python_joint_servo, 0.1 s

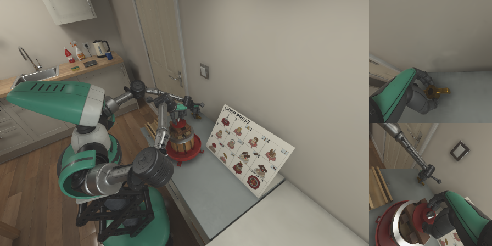R joints 124 33 -95 108 -90 61 -141, 474 31 252, 1 0 -100, 75 66 0, 40, tips 15 20 124, 24 74 125, 6 75 125, -10 42 56, -22 42 51. L joints 107 31 -124 65 69 -63 93, 681 302 22, 0 0 -100, -67 -74 0, 32, tips 15 -23 124, 24 -71 125, 6 -70 125, -10 -40 66, -22 -39 59. Torso joints 221. Base. Camera 318 -680 831, 20 74 -64, 93 -35 -11
right.servo_j([2.167, 0.578, -1.665, 1.891, -1.568, 1.073, -2.463])
right.gripper.move(0.040)
right.move_thumb(0.015, 0.020, 0.124)
right.move_index(0.024, 0.074, 0.125)
right.move_middle(0.006, 0.075, 0.125)
right.move_ring(-0.010, 0.042, 0.056)
right.move_little(-0.022, 0.042, 0.051)
left.servo_j([1.859, 0.544, -2.157, 1.130, 1.207, -1.099, 1.629])
left.gripper.move(0.032)
left.move_thumb(0.015, -0.023, 0.124)
left.move_index(0.024, -0.071, 0.125)
left.move_middle(0.006, -0.070, 0.125)
left.move_ring(-0.010, -0.040, 0.066)
left.move_little(-0.022, -0.039, 0.059)
torso.move(0.221)
base.move(0.000, 0.000, 0.000)

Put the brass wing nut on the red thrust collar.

right.servo_j([2.211, 0.567, -1.642, 1.848, -1.500, 1.107, -2.501])
right.gripper.move(0.048)
right.move_thumb(0.015, 0.015, 0.124)
right.move_index(0.024, 0.077, 0.125)
right.move_middle(0.006, 0.078, 0.125)
right.move_ring(-0.010, 0.040, 0.062)
right.move_little(-0.022, 0.041, 0.054)
left.servo_j([1.856, 0.542, -2.157, 1.125, 1.206, -1.096, 1.629])
left.gripper.move(0.014)
left.move_thumb(0.017, -0.046, 0.117)
left.move_index(0.023, -0.060, 0.122)
left.move_middle(0.005, -0.060, 0.121)
left.move_ring(-0.010, -0.040, 0.063)
left.move_little(-0.021, -0.039, 0.056)
